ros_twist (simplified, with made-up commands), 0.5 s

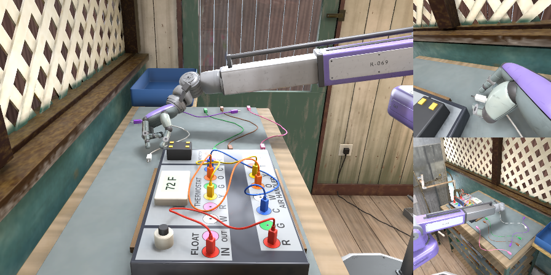R 870 17 57, -2 68 -73, 100 3 0, 9, tips 15 28 122, 15 68 123, 6 36 87, -9 31 78, -19 33 71. Base. Camera 738 908 467, -2 -92 -40, -100 2 0

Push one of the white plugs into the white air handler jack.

twist: {linear: {x: 0.017, y: 0.004, z: -0.021}, angular: {x: 0.01, y: 0.00, z: -0.01}}
gripper: {position: 0.009}
thumb: {thumb_x: 0.000, thumb_y: 0.000, thumb_z: 0.000}
index: {index_x: 0.000, index_y: 0.000, index_z: 0.000}
middle: {middle_x: 0.000, middle_y: 0.000, middle_z: 0.000}
ring: {ring_x: 0.000, ring_y: 0.000, ring_z: 0.000}
little: {little_x: 0.000, little_y: 0.000, little_z: 0.000}
cmd_vel: {linear: {x: 0.000, y: 0.000}, angular: {z: 0.000}}
